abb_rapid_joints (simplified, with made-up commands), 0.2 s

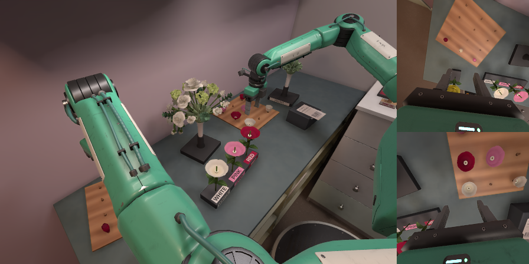R joints 113 42 -118 101 -75 75 -117, 595 -232 141, 0 0 -100, -18 -98 0, 69. L joints 112 43 -103 66 104 -97 19, 708 385 284, 1 -1 -100, -7 -100 1, 53. Torso joints 508. Base. Camera 350 553 687, 44 -62 -65, -83 -56 -3
T_ROB_R: MoveAbsJ [113.4,42.2,-118.4,100.8,-75.0,75.2,-117.1], v10, fine, tool0;
T_ROB_R: g_MoveTo 69.4;
T_ROB_L: MoveAbsJ [112.0,42.9,-103.3,66.2,104.0,-97.4,18.5], v10, fine, tool0;
T_ROB_L: g_MoveTo 52.7;
Set_torso [507.7];
Set_base [0.0,0.0,0.0];

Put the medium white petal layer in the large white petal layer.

T_ROB_R: MoveAbsJ [109.6,44.0,-119.8,99.6,-78.9,71.9,-118.4], v300, fine, tool0;
T_ROB_R: g_MoveTo 66.4;
Set_base [0.0,0.2,0.0];
